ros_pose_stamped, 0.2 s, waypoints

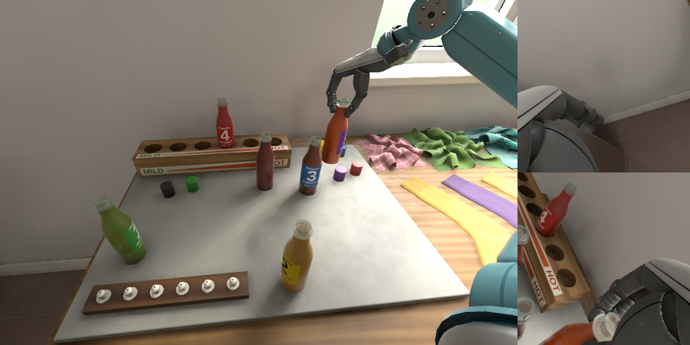R 490 -497 233, 4 0 -100, 100 2 4, 18, tips 15 30 124, 24 63 125, 6 64 125. L 402 398 323, 0 0 -100, -100 0 0, 96, tips 15 12 123, 21 -106 124, 4 -106 125. Base. Head -36 39. Camera 193 -50 448, 63 -45 -63, -58 -81 0
right_pose: {position: {x: 0.4902, y: -0.4971, z: 0.2326}, orientation: {x: 0.699, y: 0.714, z: 0.015, w: 0.014}}
right_gripper: {position: 0.0183}
right_thumb: {thumb_x: 0.0153, thumb_y: 0.0300, thumb_z: 0.1242}
right_index: {index_x: 0.0238, index_y: 0.0627, index_z: 0.1255}
right_middle: {middle_x: 0.0059, middle_y: 0.0639, middle_z: 0.1250}
left_pose: {position: {x: 0.4025, y: 0.3976, z: 0.3228}, orientation: {x: -0.707, y: 0.707, z: -0.001, w: 0.000}}
left_gripper: {position: 0.0960}
left_thumb: {thumb_x: 0.0152, thumb_y: 0.0120, thumb_z: 0.1231}
left_index: {index_x: 0.0212, index_y: -0.1057, index_z: 0.1242}
left_middle: {middle_x: 0.0041, middle_y: -0.1062, middle_z: 0.1253}
base: {forward: 0.0000, left: 0.0000, turn_left: 0.000}
head: {pan: -0.620, tilt: 0.676}

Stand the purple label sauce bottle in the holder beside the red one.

right_pose: {position: {x: 0.5276, y: -0.4863, z: 0.2406}, orientation: {x: 0.796, y: 0.605, z: 0.014, w: 0.021}}
right_gripper: {position: 0.0034}
right_thumb: {thumb_x: 0.0164, thumb_y: 0.0449, thumb_z: 0.1199}
right_index: {index_x: 0.0226, index_y: 0.0558, index_z: 0.1231}
right_middle: {middle_x: 0.0063, middle_y: 0.0568, middle_z: 0.1221}
left_pose: {position: {x: 0.4024, y: 0.3978, z: 0.3227}, orientation: {x: -0.707, y: 0.707, z: -0.001, w: 0.000}}
base: {forward: -0.0001, left: 0.0002, turn_left: 0.000}
